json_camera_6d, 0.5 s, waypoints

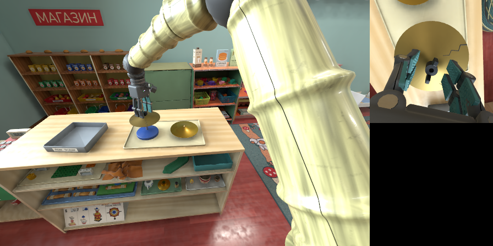R -213 -60 707, 0 82 57, -44 51 -74, 54. Base. Camera 502, 0 -82 -57
{"arm": {"position": [-0.213, -0.060, 0.707], "rotation": [0.898, 0.251, -0.361, -0.440, 0.511, -0.739], "gripper": 0.054}, "base": [0.000, 0.000, 0.000]}

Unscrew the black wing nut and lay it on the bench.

{"arm": {"position": [-0.213, -0.060, 0.708], "rotation": [0.991, -0.075, 0.114, 0.136, 0.565, -0.814], "gripper": 0.000}, "base": [0.000, 0.000, 0.000]}
